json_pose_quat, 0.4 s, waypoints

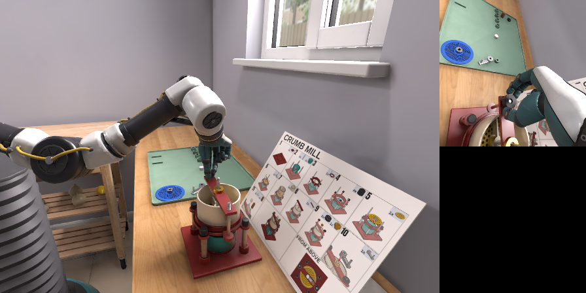R 569 -492 192, 0 0 -100, 75 66 0, 24, tips 15 27 124, 24 67 125, 6 67 125, -10 40 66, -22 39 59. Base. Camera 229 -965 490, 58 73 -36, 79 -62 1
{"arm": {"position": [0.569, -0.492, 0.192], "rotation": [0.002, 0.413, 0.911, -0.002], "gripper": 0.024, "thumb": [0.015, 0.027, 0.124], "index": [0.024, 0.067, 0.125], "middle": [0.006, 0.067, 0.125], "ring": [-0.010, 0.040, 0.066], "little": [-0.022, 0.039, 0.059]}, "base": [0.000, 0.000, 0.000]}

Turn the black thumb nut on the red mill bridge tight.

{"arm": {"position": [0.568, -0.493, 0.192], "rotation": [-0.001, 0.600, 0.800, -0.001], "gripper": 0.004, "thumb": [0.018, 0.058, 0.112], "index": [0.022, 0.052, 0.120], "middle": [0.005, 0.053, 0.119], "ring": [-0.010, 0.040, 0.061], "little": [-0.020, 0.040, 0.056]}}
